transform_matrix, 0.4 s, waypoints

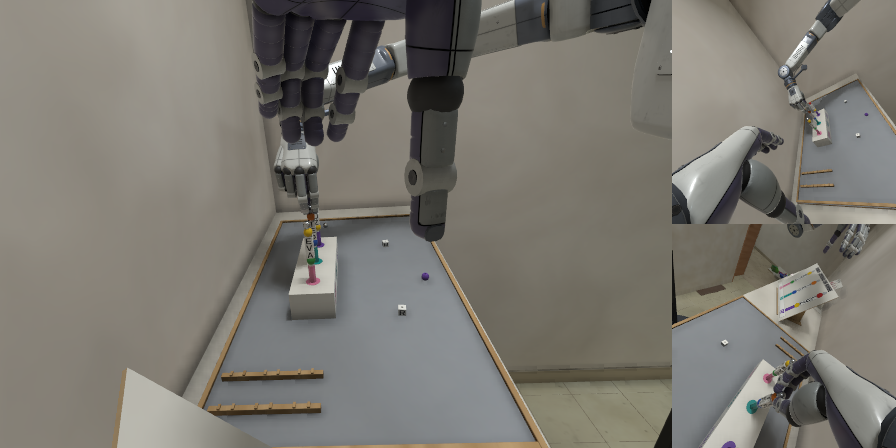R 562 -264 189, 0 -1 -100, -4 100 -1, 3, tips 15 38 124, 23 56 125, 6 56 125, -10 40 60, -21 40 55. L 479 151 363, 11 -23 -97, -40 88 -26, 96, tips 15 12 123, 21 -106 124, 4 -106 125, -13 -107 122, -28 -104 102. Base. Camera 493 349 408, 3 -92 -39, -100 -1 -7
right matrix: -0.999 -0.036 -0.003 0.562 -0.036 0.999 -0.006 -0.264 0.003 -0.006 -1.000 0.189; gripper: 0.003; thumb: 0.015 0.038 0.124; index: 0.023 0.056 0.125; middle: 0.006 0.056 0.125; ring: -0.010 0.040 0.060; little: -0.021 0.040 0.055
left matrix: -0.910 -0.399 0.109 0.479 -0.414 0.880 -0.234 0.151 -0.003 -0.258 -0.966 0.363; gripper: 0.096; thumb: 0.015 0.012 0.123; index: 0.021 -0.106 0.124; middle: 0.004 -0.106 0.125; ring: -0.013 -0.107 0.122; little: -0.028 -0.104 0.102
base: 0.000 0.000 0.000

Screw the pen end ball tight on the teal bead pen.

right matrix: -0.798 0.603 0.003 0.561 0.603 0.798 0.002 -0.264 -0.002 0.003 -1.000 0.190; gripper: 0.000; thumb: 0.017 0.051 0.120; index: 0.022 0.049 0.123; middle: 0.005 0.049 0.122; ring: -0.010 0.041 0.056; little: -0.021 0.041 0.052
left matrix: -0.910 -0.399 0.109 0.479 -0.414 0.880 -0.233 0.151 -0.003 -0.257 -0.966 0.363
